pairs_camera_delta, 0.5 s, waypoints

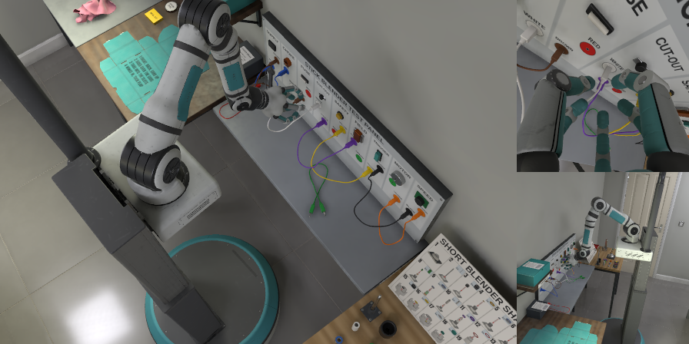R 124 -228 1720, 73 0 68, 37 83 -41, 44, tips 0 -30 147, 30 -10 147, 17 24 146, -18 24 147, -29 -10 147. Base. Camera 1692, -7 -45 -89

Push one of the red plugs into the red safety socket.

position x=-46 y=-24 z=+16 rotation rx=+9.6 ry=-5.2 rz=+1.7 grip=+1 thumb thumb_x=+0 thumb_y=+0 thumb_z=-1 index index_x=-1 index_y=+0 index_z=+0 middle middle_x=+0 middle_y=+0 middle_z=+0 ring ring_x=+0 ring_y=+0 ring_z=+0 little little_x=+0 little_y=+0 little_z=+0 | base forward=+0 left=+0 turn_left=+0.0
